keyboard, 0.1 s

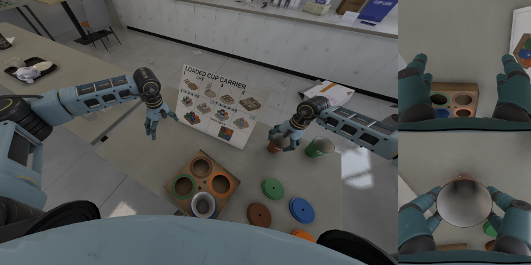R 373 549 314, 0 100 0, 63 0 -77, 63, tips 19 -39 131, 19 40 131, -19 38 131, -19 -38 131. L -159 481 357, 0 100 0, 66 0 75, 112, tips 18 66 131, 19 -66 131, -19 -66 131, -19 66 131. Base. Head 6 56. Camera 631, 0 83 55, 100 0 0

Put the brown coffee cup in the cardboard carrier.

R> a8 r12 s2 x15
